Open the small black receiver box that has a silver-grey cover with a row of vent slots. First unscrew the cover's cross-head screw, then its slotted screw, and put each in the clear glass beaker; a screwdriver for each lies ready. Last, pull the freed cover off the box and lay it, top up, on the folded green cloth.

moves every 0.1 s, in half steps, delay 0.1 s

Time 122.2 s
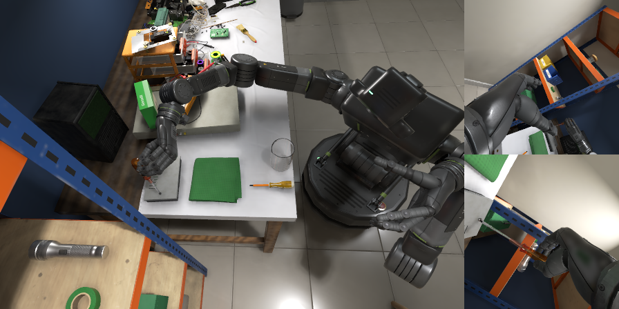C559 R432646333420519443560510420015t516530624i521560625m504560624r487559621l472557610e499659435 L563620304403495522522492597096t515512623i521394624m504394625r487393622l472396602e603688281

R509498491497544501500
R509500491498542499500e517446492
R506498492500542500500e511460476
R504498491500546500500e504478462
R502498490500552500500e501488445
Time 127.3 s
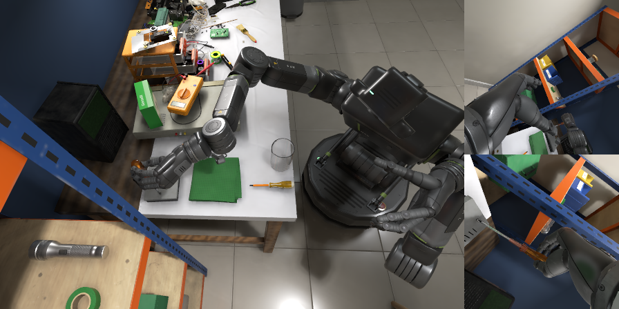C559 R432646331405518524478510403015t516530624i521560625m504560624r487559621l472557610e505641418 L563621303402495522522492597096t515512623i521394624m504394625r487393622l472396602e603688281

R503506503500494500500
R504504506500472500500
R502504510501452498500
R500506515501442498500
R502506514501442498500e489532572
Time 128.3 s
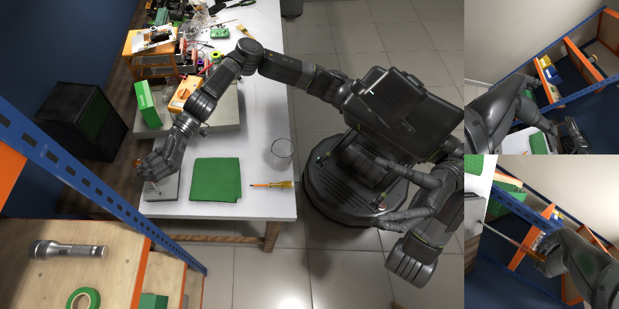C559 R432646332407518468534510407015t515530624i521560625m504560624r487559621l472557610e502648438 L563620304403495522522492597096t515512623i521394624m504394625r487393622l472396602e603688281

R495504511501452498500e480566482
R495504511501446498500e483556464
R495504511500442500500
R494504508499444502500
R497504507499452502500
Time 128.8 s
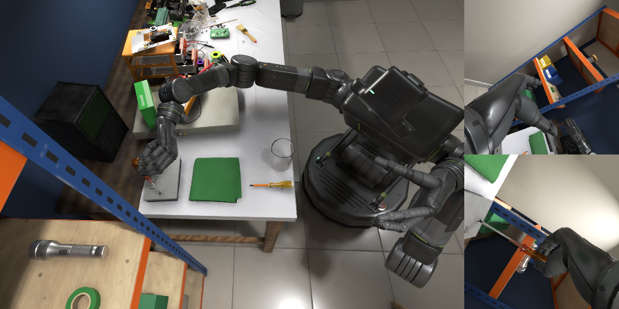C559 R432646334428519434569509428015t515530624i521560625m504560624r487559621l472557610e498661434 L563620304403495522522492597096t515512623i521394624m504394625r487393622l472396602e603688281

R501504503500470500500
hold
hold
R502504501
hold
R502502501
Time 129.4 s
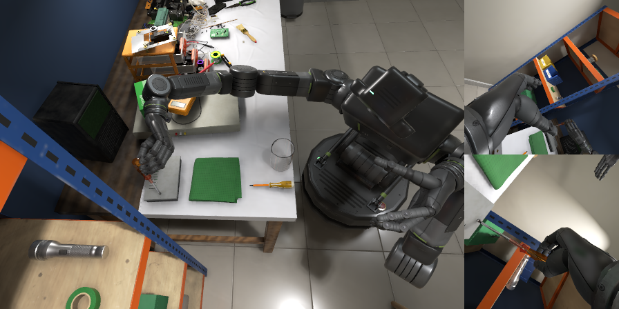C559 R432646334444518419583509445015t515530624i521560625m504560624r487560621l472557610e498660423 L563620304403495522522492597096t515512623i521394624m504394625r487393622l472396602e603688281

R502498501
R503496499502510501500
R504496495502528501500
R509498495500542500500
R511498494500550500500e504502563
R510498492500554500500e508482545
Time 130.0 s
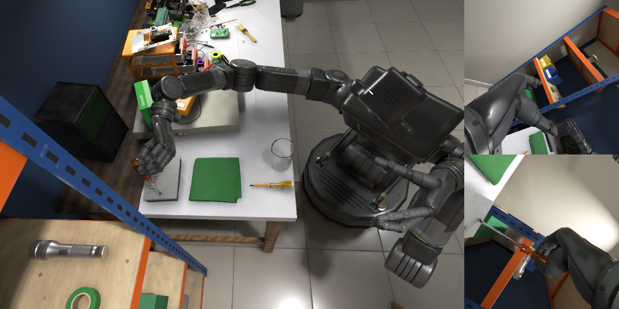C559 R432646334429519432570510429015t515530624i521560625m504560624r487559621l472557610e498660431 L563620304403495522522492597096t515512623i521394624m504394625r487393622l472396602e603688281

R509498489499554502500
R509498491499550502500
R509498491500546500500
R506498492500546500500
R504498491500546500500
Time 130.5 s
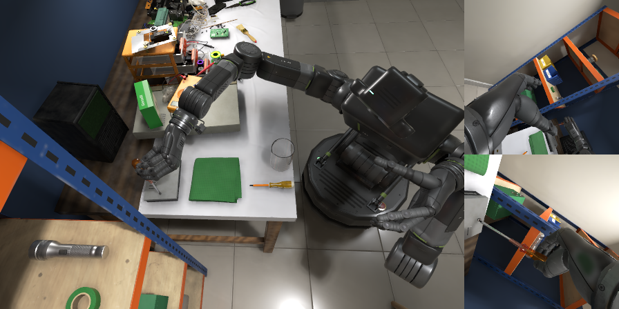C559 R432646333407519468535510407015t515530624i521560625m504560624r487559621l472557610e501651438 L563620304403495522522492597096t515512623i521394624m504394625r487393622l472396602e603688281

R502498490498550499500
R501498489498556499500e503484431
R501498489498562499500e505486412
R499496488500560500500
R501496492499544502500
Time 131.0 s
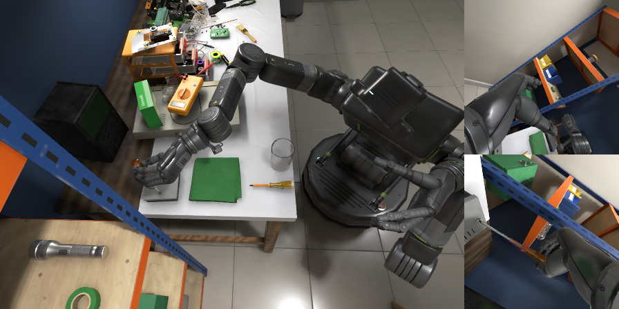C559 R432646332402519511490510401015t515530624i521560625m504560624r487559621l472557610e503643426 L563620304403495522522492597096t515512623i521394624m504394625r487393622l472396602e603688281

hold
R503500503
R503504503
R502504505501482498500
R503504508501460498500
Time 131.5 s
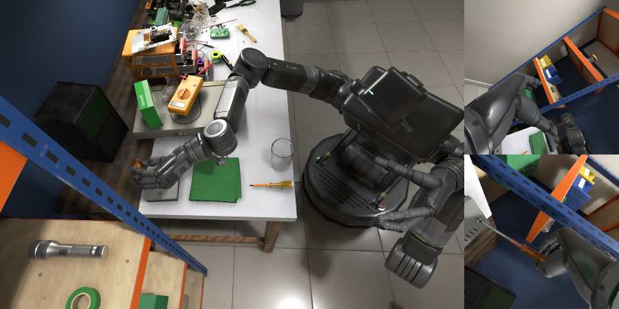C559 R432646331405518524477509403015t515530624i521560625m504560624r487559621l472557610e505641417 L563620304403495522522492597096t515512623i521394624m504394625r487393622l472396602e603687281

R500506513501444498500
R502506514501440498500
R500506513501442498500e492526562
R499506511501448498500e495524546
R498506510500454500500e491530529
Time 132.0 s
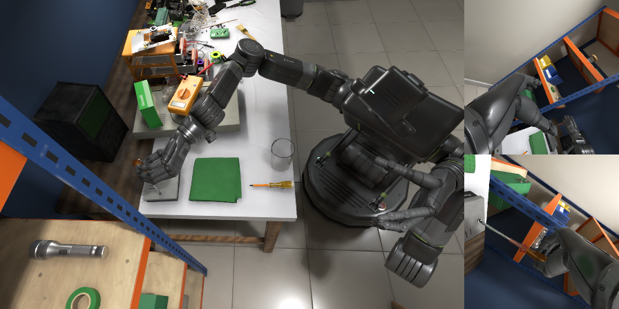C559 R432646332404518481521510403015t515530624i521560625m504560624r487559621l472557610e503645434 L563620304403495522522492597096t515512623i521394624m504394625r487393622l472396602e603688281

R498506510500456500500
R496504509501458498500
R495504511501456498500e479568488
R495504511501448498500
R494504513500442500500
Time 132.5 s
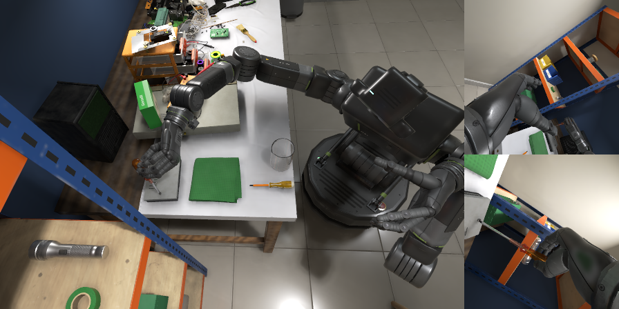C559 R432646333416519448554510416015t515530624i521560625m504560624r487559621l472557610e500655438 L563620304403495522522492597096t515512623i521394624m504394625r487393622l472396602e603688281

R496504509500442500500
R497504507500448500500
R498504504500462500500
hold
R502504501500494500500
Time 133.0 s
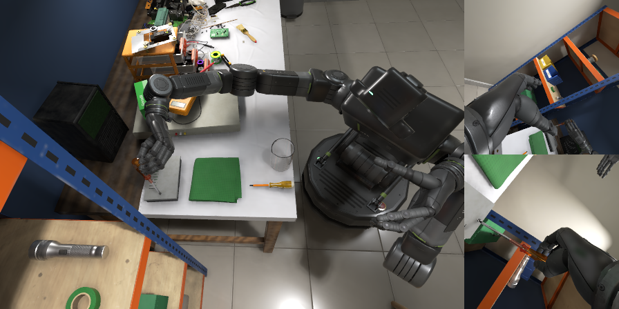C559 R432646334443518420582509444015t515530624i521560625m504560624r487559621l472557610e498660424 L563620304403495522522492597096t515512623i521394624m504394625r487393622l472396602e602688281

hold
R502504501
hold
R502500501
R502496501502506501500
R503496497502520501500
R507496494500536500500
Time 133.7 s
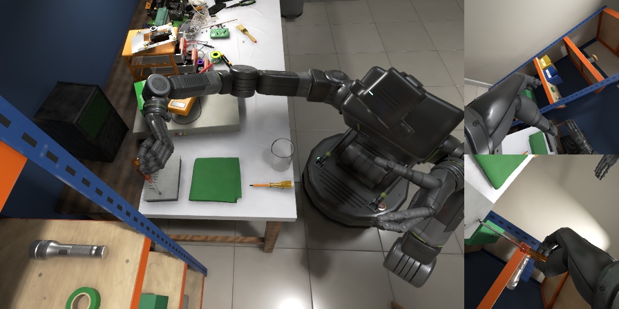C559 R432646334443519420582509444015t515530624i521560625m504560624r487559621l472557610e498659423 L563620304403495522522492597096t515512623i521394624m504394625r487393622l472396602e602688281

R511498494500548500500
R512498492500554500500
R510498492499554502500
R509498491499550502500
R509498491500544500500
